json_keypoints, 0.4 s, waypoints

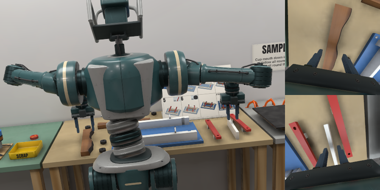R 277 -509 972, 0 0 -100, -7 -100 0, 30. L 313 224 973, -1 0 -100, 8 -100 0, 63. Base. Camera -1257 -45 1550, 96 -2 -26, -4 -99 -9
{"right": {"points": [277.5, -509.7, 1092.4, 278.9, -484.3, 972.5, 275.3, -534.2, 972.3]}, "left": {"points": [314.5, 223.7, 1093.0, 316.9, 182.1, 972.9, 309.9, 265.3, 973.0]}, "base": [0.0, 0.0, 0.000]}

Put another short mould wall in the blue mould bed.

{"right": {"points": [280.0, -505.3, 1046.6, 282.6, -481.1, 926.4, 278.6, -530.9, 926.7]}, "left": {"points": [314.5, 223.5, 1093.1, 316.9, 182.1, 973.0, 310.1, 265.3, 973.2]}, "base": [-0.1, -0.1, 0.000]}
